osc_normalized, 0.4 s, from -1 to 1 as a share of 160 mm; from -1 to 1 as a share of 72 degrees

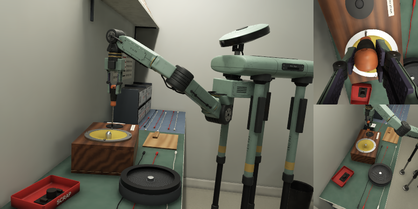R 767 -37 325, 0 -1 -100, -89 45 0, 31. Base. Camera 882 1230 462, -25 -96 -15, -97 24 7

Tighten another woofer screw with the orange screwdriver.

[0.000, 0.001, 0.004, 0.000, 0.000, 0.000, 1.00, 0.000, 0.000, 0.000]
